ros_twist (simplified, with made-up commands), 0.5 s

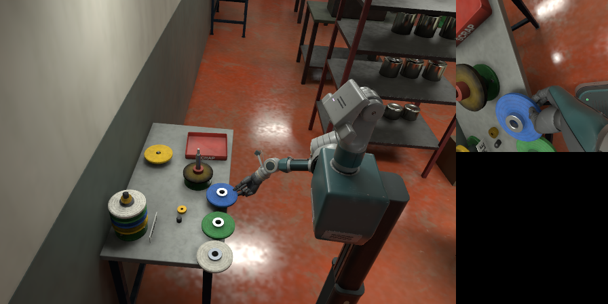R 364 -423 58, 83 50 -25, -6 -36 -93, 8, tips 20 59 114, 22 85 127, 3 79 127, -10 40 66, -21 39 60. Base. Camera 321 766 1246, 6 -78 -63, -99 -12 6

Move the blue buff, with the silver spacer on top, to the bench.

twist: {linear: {x: 0.003, y: -0.001, z: -0.008}, angular: {x: 0.00, y: 0.00, z: 0.00}}
gripper: {position: 0.000}
thumb: {thumb_x: 0.000, thumb_y: 0.000, thumb_z: 0.000}
index: {index_x: 0.000, index_y: 0.000, index_z: 0.000}
middle: {middle_x: 0.000, middle_y: 0.000, middle_z: 0.000}
ring: {ring_x: 0.000, ring_y: 0.000, ring_z: 0.000}
little: {little_x: 0.000, little_y: 0.000, little_z: 0.000}
cmd_vel: {linear: {x: 0.000, y: 0.000}, angular: {z: 0.000}}
